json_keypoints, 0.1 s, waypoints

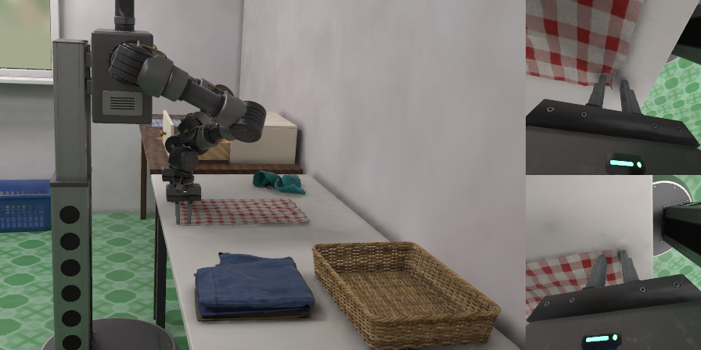R 244 -102 13, 3 -1 -100, -100 -1 -3, 25. L 244 149 13, 3 0 -100, -100 0 -3, 26. Base. Camera 48 -2016 666, 22 94 -24, 97 -22 6
{"right": {"points": [240.5, -101.8, 133.0, 266.7, -102.3, 13.8, 221.2, -102.6, 12.4]}, "left": {"points": [241.1, 149.0, 133.1, 221.6, 149.0, 12.5, 267.3, 149.0, 13.7]}, "base": [0.0, 0.0, 0.000]}

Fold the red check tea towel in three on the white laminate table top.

{"right": {"points": [243.8, -101.6, 131.9, 268.0, -102.1, 12.6, 226.4, -102.3, 11.4]}, "left": {"points": [245.2, 148.4, 132.0, 226.6, 148.2, 11.6, 268.4, 148.3, 12.4]}, "base": [0.4, 0.0, 0.000]}
